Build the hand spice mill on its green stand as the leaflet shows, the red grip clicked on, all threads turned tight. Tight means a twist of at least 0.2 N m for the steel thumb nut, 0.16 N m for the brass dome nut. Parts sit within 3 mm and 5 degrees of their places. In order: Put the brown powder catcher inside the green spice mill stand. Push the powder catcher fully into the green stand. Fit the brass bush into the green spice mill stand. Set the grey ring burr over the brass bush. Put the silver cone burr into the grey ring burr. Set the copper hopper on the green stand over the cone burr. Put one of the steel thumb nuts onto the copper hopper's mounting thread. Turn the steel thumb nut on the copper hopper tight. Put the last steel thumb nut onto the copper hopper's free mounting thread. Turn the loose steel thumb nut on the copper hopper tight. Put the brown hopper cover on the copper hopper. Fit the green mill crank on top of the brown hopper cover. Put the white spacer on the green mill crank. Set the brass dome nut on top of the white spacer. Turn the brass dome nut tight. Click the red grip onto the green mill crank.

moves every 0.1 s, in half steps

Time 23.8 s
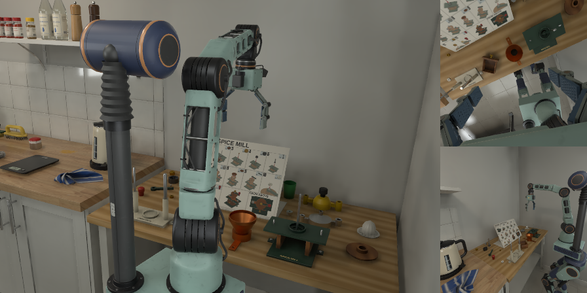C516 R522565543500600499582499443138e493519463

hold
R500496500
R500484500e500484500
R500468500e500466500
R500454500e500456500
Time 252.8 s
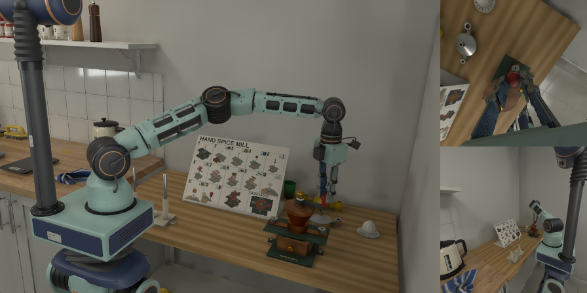C516 R590616523505600504536502407028e500548534

hold
R499516502
R499504502
R499492502e505506497
R500484500
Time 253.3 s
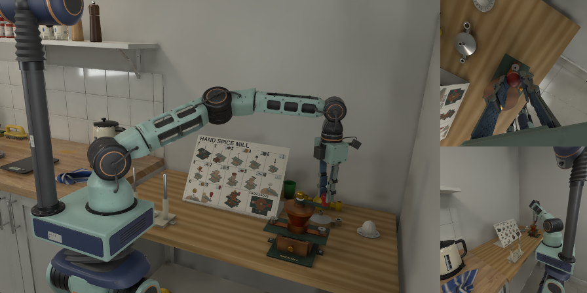C516 R590615523503600504536502407028e500549534

R500486500
hold
hold
hold
R501502498
R501506496
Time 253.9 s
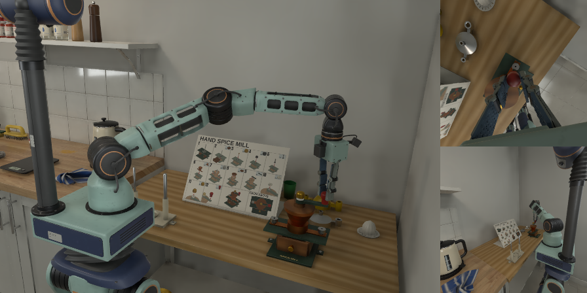C516 R590614524503600504536502407028e501548533

R501508496
hold
hold
hold
R500500500500500500516
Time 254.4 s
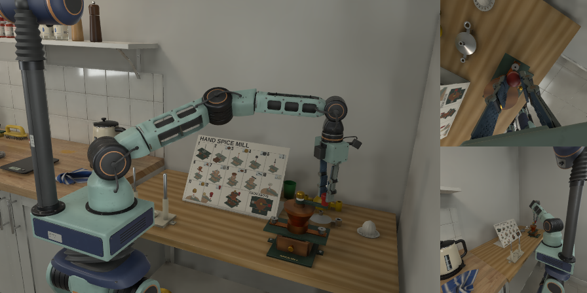C516 R590615523503600504536503407028e501549533

hold
hold
hold
hold
hold
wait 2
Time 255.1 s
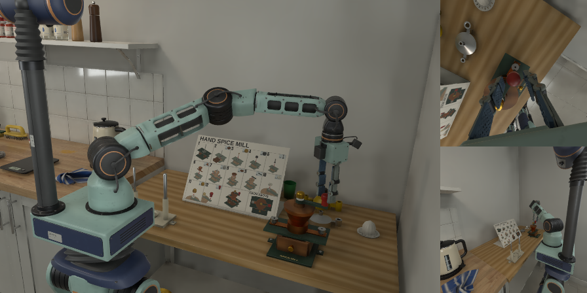C516 R590615523503600504536503407044e501549533

R500478500
R498456499
R494438498
R490430497500500500510
R475428494
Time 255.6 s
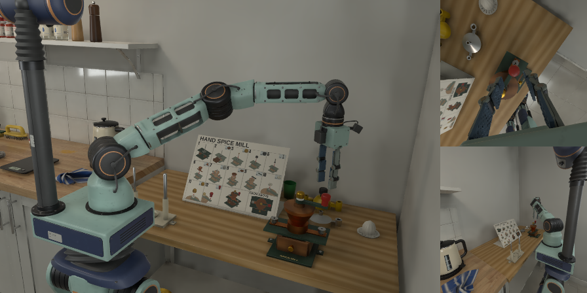C516 R588600523503600504536503407052e500544530

R456434492500500500518
R442444492e453448535
R438458490499500502510
R450472492
R466480493
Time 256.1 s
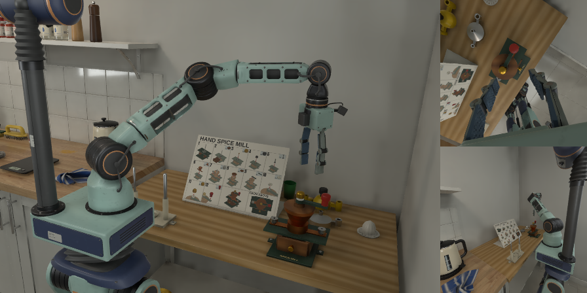C516 R574588521503600505535503407070e487530538

R484492497
R494498498
hold
hold
hold
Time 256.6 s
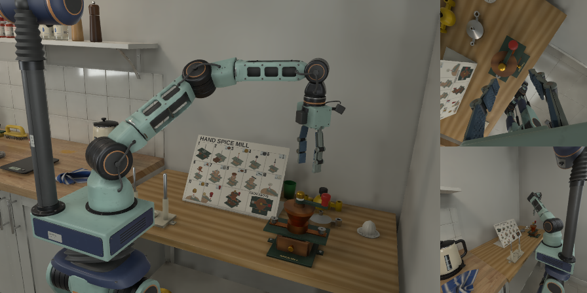C516 R572587520503600504535503407070e486529538

hold
hold
hold
hold
hold
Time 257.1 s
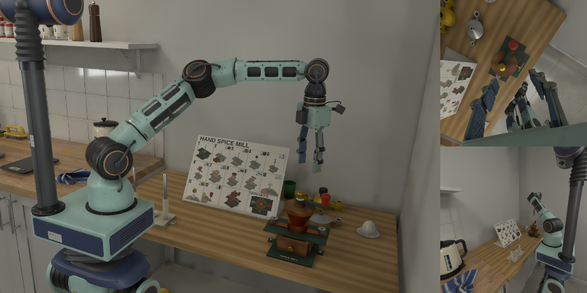C516 R572587520503600504535503407070e486529538

done
